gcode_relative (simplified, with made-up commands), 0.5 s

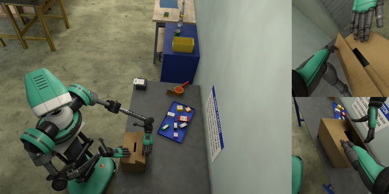R 390 39 989, -7 -8 -99, 60 79 -11, 26, tips 55 104 75, 27 143 97, 8 146 110, -17 146 97, -40 123 85. L 551 206 1004, -2 3 -100, -34 94 3, 96, tips 16 37 106, 27 -126 110, 4 -129 109, -13 -131 104, -30 -124 85. Base. Camera 819 -486 2457, -24 60 -76, 91 41 3

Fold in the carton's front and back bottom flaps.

T1 G91 G1 X3.9 Y-33.3 Z67.3 A-0.2 B0.0 C0.1 S17.0
T1 M100 (middle) -1.9 8.9 -5.0
T2 G91 G1 X5.7 Y-1.2 Z51.8 A0.0 B0.0 C0.0 S95.8
T2 M100 (index) -7.1 -3.4 -2.8
T2 M100 (middle) 0.1 -1.0 0.2
